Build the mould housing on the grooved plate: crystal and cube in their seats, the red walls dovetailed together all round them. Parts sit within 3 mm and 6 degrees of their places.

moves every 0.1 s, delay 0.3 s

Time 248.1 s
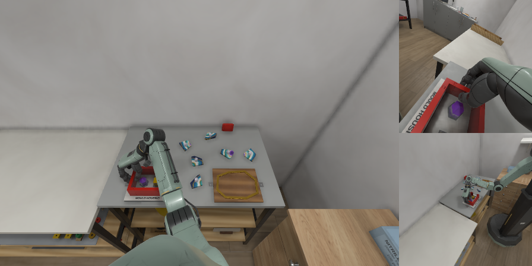C545 R419679354496598480400496504015t519538648i531572651m508572650r487552568e483649293 E556545

R538484528504514501500t500501500m500499500r500500504
R543492531504516501500r500500503
R544497532505516502500
R544500531505516501500
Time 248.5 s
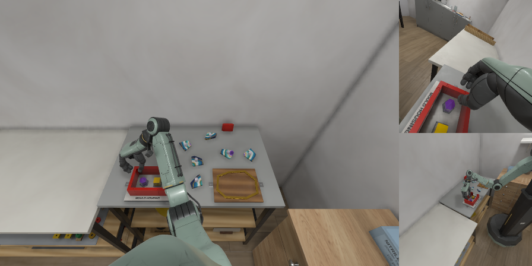C545 R426666360493598483401495513027t519533648i531579650m508579650r487548577e486647296 E556545

R544501531505516501500
R544500532505516501500
R543500532505516501500
R543500532506516501500
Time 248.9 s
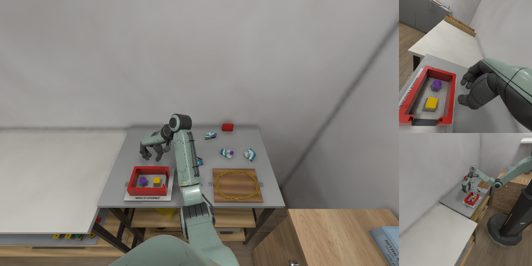C545 R445664373488599492407492536026t519533648i531579650m508579650r487548580e496649296 E556545

R543501531506516501500
R543500531505516501500
R543500532505516501500
R543500532506516501500
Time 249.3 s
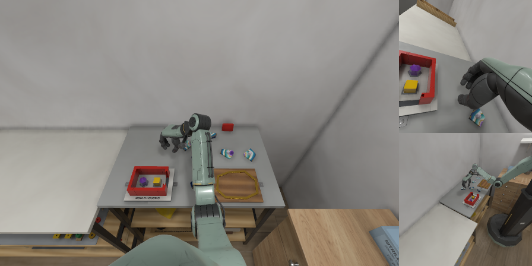C545 R465664388485599503419486557026t519533648i531579650m508579650r487548580e504650296 E556545

R543500532506516501500
R543500531506516501500
R542500531506516501500
R542501532505517501500
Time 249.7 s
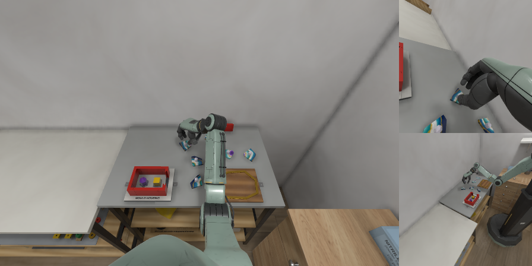C545 R484664402485598514435480574026t519533648i531579650m508579650r487548580e511649297 E556545

R542501532505517501500
R542500532506516501500
R542500532506516500500
R542500532506516500500
